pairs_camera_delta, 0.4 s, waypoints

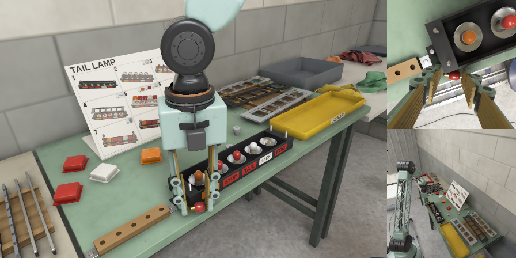R 6 160 591, 5 88 46, 99 -12 11, 44. Base. Camera 444, -5 -88 -46

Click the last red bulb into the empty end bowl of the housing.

position x=+1 y=+2 z=+1 rotation rx=+0.0 ry=+0.0 rz=+0.1 | base forward=+0 left=+0 turn_left=+0.0
